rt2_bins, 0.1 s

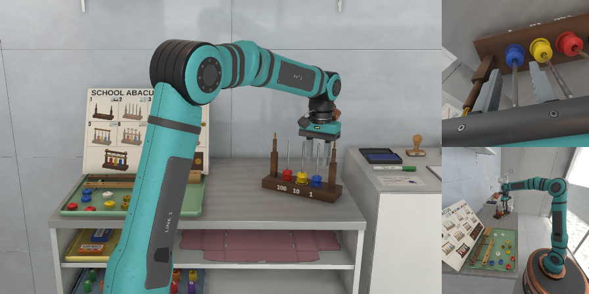R 731 -304 111, 0 0 -100, 26 97 0, 38. Camera -659 -412 599, 91 27 -31, 28 -96 0

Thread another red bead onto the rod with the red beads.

0 128 128 133 128 128 128 166
